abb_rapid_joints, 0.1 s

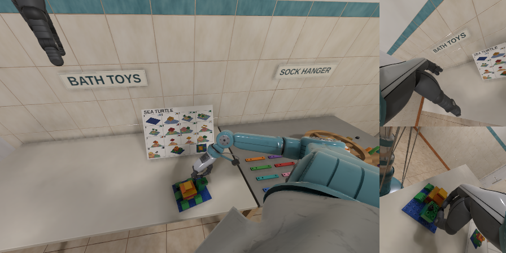R joints -3 67 -15 115 89 -56 -54, 328 -301 84, 0 0 -100, 32 95 0, 4, tips 18 33 106, 18 59 108, 7 45 63. L joints 122 -5 -57 62 64 -114 59, 472 -32 598, 0 0 -100, -100 0 0, 96, tips 15 12 123, 21 -106 124, 4 -106 125. Torso joints 386. Base. Camera 110 -55 635, 61 -50 -62, -63 -77 0
T_ROB_R: MoveAbsJ [-3.1,66.7,-14.7,114.9,88.6,-55.7,-53.9], vmax, fine, tool0;
T_ROB_R: g_MoveTo 3.7;
T_ROB_R: Set_thumb [18.4,33.0,106.3];
T_ROB_R: Set_index [18.2,58.7,108.1];
T_ROB_R: Set_middle [6.6,44.8,63.0];
T_ROB_L: MoveAbsJ [121.7,-4.8,-57.2,62.3,64.1,-114.0,58.7], vmax, fine, tool0;
T_ROB_L: g_MoveTo 96.0;
T_ROB_L: Set_thumb [15.2,12.0,123.1];
T_ROB_L: Set_index [21.2,-105.7,124.2];
T_ROB_L: Set_middle [4.1,-106.2,125.3];
Set_torso [386.0];
Set_base [0.0,0.0,0.0];

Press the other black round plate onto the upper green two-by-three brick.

T_ROB_R: MoveAbsJ [-3.1,66.1,-15.2,114.5,88.3,-55.6,-54.6], vmax, fine, tool0;
T_ROB_R: g_MoveTo 0.3;
T_ROB_R: Set_thumb [18.1,35.6,104.5];
T_ROB_R: Set_index [18.7,53.8,105.2];
T_ROB_R: Set_middle [6.6,45.3,63.0];
